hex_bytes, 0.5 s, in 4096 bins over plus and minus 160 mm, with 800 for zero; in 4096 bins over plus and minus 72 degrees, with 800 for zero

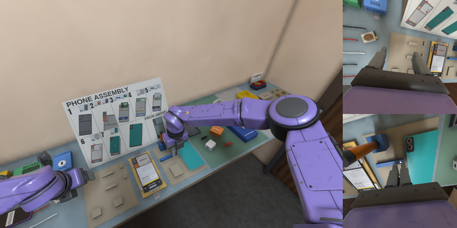R 15 608 432, 0 100 1, 89 0 46, 9. L -309 541 261, -8 87 48, 89 -15 43, 70. Base. Camera 1450, 0 66 75, 100 0 0

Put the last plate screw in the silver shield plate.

80281281F800800800E5980080080080080080042A800800800
